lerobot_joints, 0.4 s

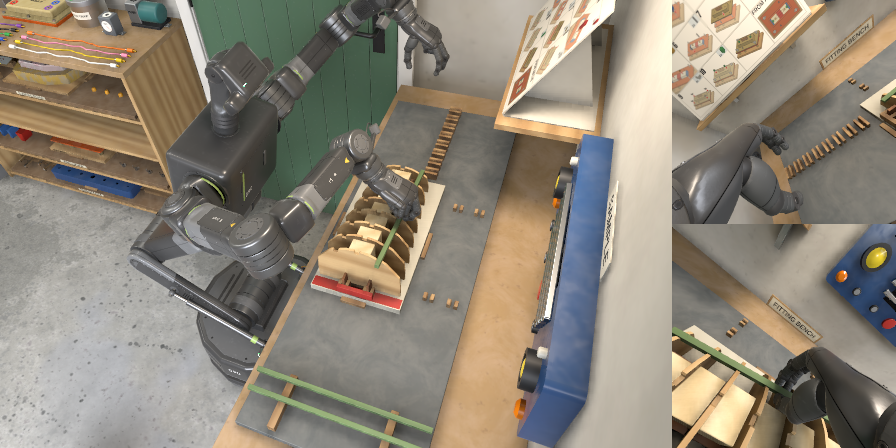R joints 127 24 -94 105 76 -83 83, 524 -20 124, 4 1 -100, 100 2 4, 6, tips 15 38 123, 23 58 125, 6 58 125, -10 42 56, -22 42 51. L joints 141 74 -86 102 91 -98 27, 452 400 242, -2 3 -100, -100 0 2, 62, tips 15 -8 124, 24 -85 126, 7 -85 126, -10 -40 66, -21 -39 59. Torso joints 159. Base. Camera 755 -819 1071, -30 58 -76, 92 37 -8
{"right_j1.pos": 127.0, "right_j2.pos": 23.5, "right_j3.pos": -94.1, "right_j4.pos": 105.5, "right_j5.pos": 75.5, "right_j6.pos": -83.3, "right_j7.pos": 82.6, "right_grip.pos": 6, "right_thumb_x.pos": 15.4, "right_thumb_y.pos": 37.8, "right_thumb_z.pos": 123.2, "right_index_x.pos": 23.4, "right_index_y.pos": 58.3, "right_index_z.pos": 124.8, "right_middle_x.pos": 6.2, "right_middle_y.pos": 58.2, "right_middle_z.pos": 124.5, "right_ring_x.pos": -10.1, "right_ring_y.pos": 42.2, "right_ring_z.pos": 55.9, "right_little_x.pos": -22.1, "right_little_y.pos": 42.4, "right_little_z.pos": 50.9, "left_j1.pos": 141.0, "left_j2.pos": 73.9, "left_j3.pos": -85.7, "left_j4.pos": 102.2, "left_j5.pos": 91.1, "left_j6.pos": -97.9, "left_j7.pos": 27.1, "left_grip.pos": 64, "left_thumb_x.pos": 15.2, "left_thumb_y.pos": -8.0, "left_thumb_z.pos": 124.3, "left_index_x.pos": 24.0, "left_index_y.pos": -84.7, "left_index_z.pos": 125.6, "left_middle_x.pos": 6.6, "left_middle_y.pos": -85.0, "left_middle_z.pos": 125.6, "left_ring_x.pos": -10.0, "left_ring_y.pos": -40.4, "left_ring_z.pos": 66.2, "left_little_x.pos": -21.4, "left_little_y.pos": -38.5, "left_little_z.pos": 59.0, "t1.pos": 159.5, "forward.pos": 0.0, "left.pos": 0.0, "turn_left.pos": 0.0}

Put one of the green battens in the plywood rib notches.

{"right_j1.pos": 127.1, "right_j2.pos": 23.5, "right_j3.pos": -94.1, "right_j4.pos": 105.3, "right_j5.pos": 75.7, "right_j6.pos": -83.4, "right_j7.pos": 82.5, "right_grip.pos": 8, "right_thumb_x.pos": 15.3, "right_thumb_y.pos": 36.6, "right_thumb_z.pos": 123.3, "right_index_x.pos": 23.4, "right_index_y.pos": 59.8, "right_index_z.pos": 125.0, "right_middle_x.pos": 6.3, "right_middle_y.pos": 59.3, "right_middle_z.pos": 124.7, "right_ring_x.pos": -10.0, "right_ring_y.pos": 41.7, "right_ring_z.pos": 55.9, "right_little_x.pos": -21.6, "right_little_y.pos": 41.9, "right_little_z.pos": 51.1, "left_j1.pos": 141.0, "left_j2.pos": 73.9, "left_j3.pos": -85.7, "left_j4.pos": 102.2, "left_j5.pos": 91.1, "left_j6.pos": -97.9, "left_j7.pos": 27.1, "left_grip.pos": 65, "left_thumb_x.pos": 15.4, "left_thumb_y.pos": -8.1, "left_thumb_z.pos": 124.4, "left_index_x.pos": 24.0, "left_index_y.pos": -84.9, "left_index_z.pos": 125.6, "left_middle_x.pos": 6.6, "left_middle_y.pos": -85.2, "left_middle_z.pos": 125.7, "left_ring_x.pos": -10.0, "left_ring_y.pos": -40.5, "left_ring_z.pos": 65.5, "left_little_x.pos": -21.2, "left_little_y.pos": -38.6, "left_little_z.pos": 58.9, "t1.pos": 159.4, "forward.pos": -0.1, "left.pos": 0.0, "turn_left.pos": 0.0}
